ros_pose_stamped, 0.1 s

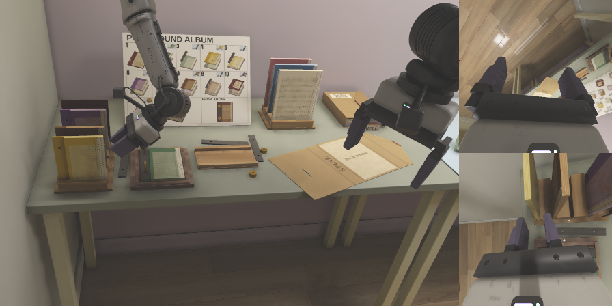R 349 -410 128, 51 -57 -65, -74 -67 1, 30. L 473 183 389, 9 -14 -99, -24 -96 12, 94. Base. Camera 1021 177 693, -77 -33 -54, -45 89 9
right_pose: {position: {x: 0.3492, y: -0.4103, z: 0.1276}, orientation: {x: 0.829, y: -0.368, z: 0.384, w: 0.174}}
right_gripper: {position: 0.0299}
left_pose: {position: {x: 0.4726, y: 0.1828, z: 0.3892}, orientation: {x: 0.990, y: -0.115, z: 0.053, w: 0.065}}
left_gripper: {position: 0.0940}
base: {forward: 0.0000, left: 0.0000, turn_left: 0.000}

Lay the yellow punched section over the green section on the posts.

right_pose: {position: {x: 0.3528, y: -0.4110, z: 0.1293}, orientation: {x: 0.815, y: -0.395, z: 0.381, w: 0.185}}
left_pose: {position: {x: 0.4727, y: 0.1827, z: 0.3892}, orientation: {x: 0.990, y: -0.115, z: 0.053, w: 0.065}}
